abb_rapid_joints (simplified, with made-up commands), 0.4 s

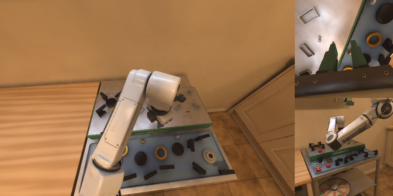R joints 97 -55 -107 110 -59 -115 31, 693 194 910, 0 0 -100, -71 -71 0, 31. Torso joints 417. Base. Head 10 54. Camera 514 208 1328, 58 10 -81, 17 -98 0
MoveAbsJ [97.2,-54.6,-107.3,109.7,-59.4,-115.0,30.7], v10, fine, tool0;
g_MoveTo 31.4;
Set_torso [416.8];
Set_base [0.0,0.0,0.0];
Set_head [10.0,53.9];

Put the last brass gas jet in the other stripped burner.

MoveAbsJ [83.1,-53.3,-99.2,112.4,-57.9,-110.5,-5.0], v200, fine, tool0;
